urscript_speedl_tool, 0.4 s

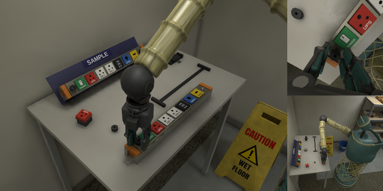R -7 597 481, 1 100 0, 93 -1 -36, 33. Base. Camera 1523, 1 65 76, 100 -2 0

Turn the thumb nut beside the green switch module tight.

speedl(in_tool([0.000, 0.000, 0.001, 0.02, 0.01, -1.94]), a=5)
rq_move(179)
set_base([0.000, 0.000, 0.000])
